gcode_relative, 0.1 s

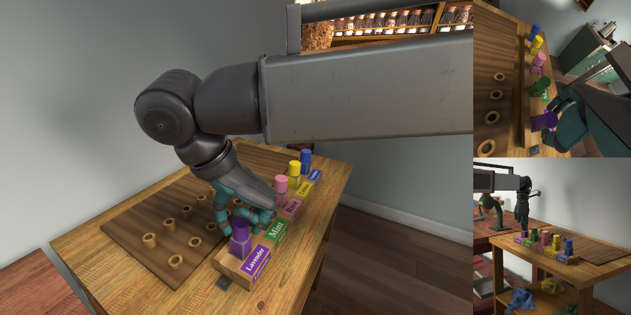R 641 189 93, 10 12 -99, -67 -73 -15, 34, tips 12 23 122, 24 72 123, 6 72 123, -8 29 66, -17 31 57. Camera 498 428 367, 47 -75 -46, -85 -52 -2

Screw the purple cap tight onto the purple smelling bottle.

G91 G1 X0.0 Y0.0 Z0.0 A0.2 B-0.4 C9.8 S42.3
M100 (middle) 0.1 -1.1 -0.2
M100 (ring) -0.2 0.0 -1.0
M100 (little) -0.2 -1.0 0.5
